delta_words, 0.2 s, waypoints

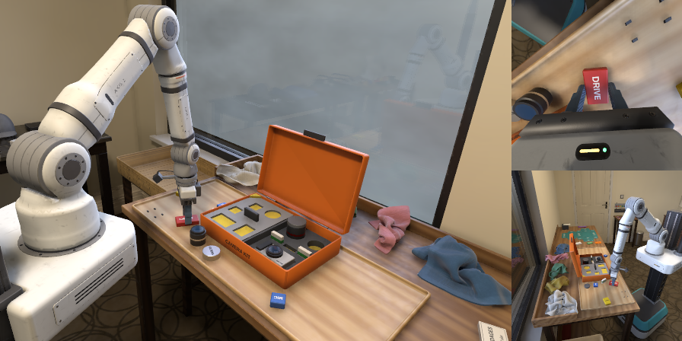R -195 615 1032, 0 100 0, -30 0 95, 43. Camera 645, 2 39 92, 100 -5 0

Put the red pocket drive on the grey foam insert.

R right 1 up 17 near 1 close 10
